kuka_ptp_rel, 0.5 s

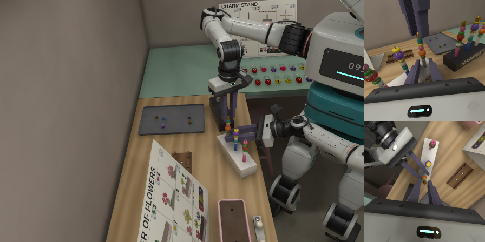R joints 119 76 -107 128 -78 94 165, 338 -318 164, 0 0 -100, 91 -40 0, 23. L joints 65 -6 -109 98 -9 -44 -95, 336 -313 65, 38 -85 -35, -91 -41 0, 30. Torso joints 333. Base. Camera 1020 138 864, -53 -54 -66, -66 75 -9

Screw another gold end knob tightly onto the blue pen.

R: PTP_REL {A1 0.68, A2 4.00, A3 2.64, A4 -4.43, A5 0.21, A6 5.05, A7 -20.14}
L: PTP_REL {A1 8.20, A2 4.64, A3 3.47, A4 14.97, A5 8.55, A6 -8.00, A7 -2.28}
